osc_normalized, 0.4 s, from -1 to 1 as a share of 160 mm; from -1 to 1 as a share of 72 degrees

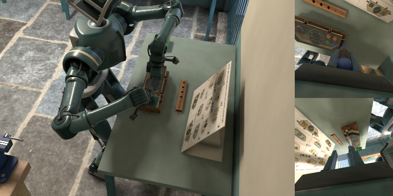R 383 -229 251, 0 67 -74, -100 1 1, 42. L 358 -93 221, -1 0 -100, 26 -97 0, 29. Base. Camera 668 -1096 1256, -22 64 -74, 93 35 3

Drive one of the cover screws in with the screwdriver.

[0.000, 0.000, 0.000, 0.000, 0.000, 0.000, 0.23, 0.001, -0.004, 0.000, 0.000, -0.012, -0.640, 1.00, 0.000, 0.000, 0.000]
